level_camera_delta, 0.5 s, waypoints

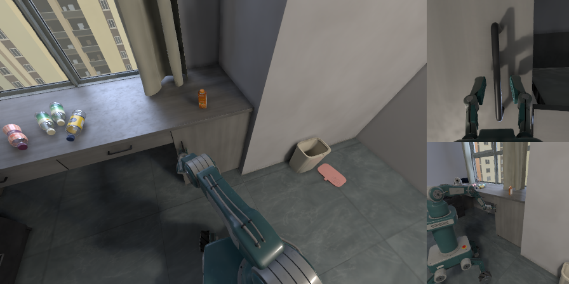R -194 878 673, -16 37 92, -98 0 -17, 32. Base. Head 0 50. Camera 1040, 0 77 64, 100 0 0

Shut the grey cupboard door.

R510470440500500500535 B500500500 E499500
